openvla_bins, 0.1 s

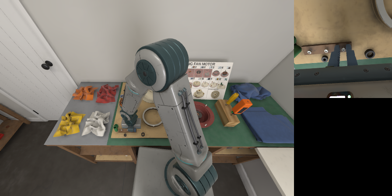R -92 211 715, 0 64 77, 100 1 -1, 14. Base. Camera 717, 0 -64 -77

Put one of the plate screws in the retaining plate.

128 128 128 128 128 128 26 128 128 128
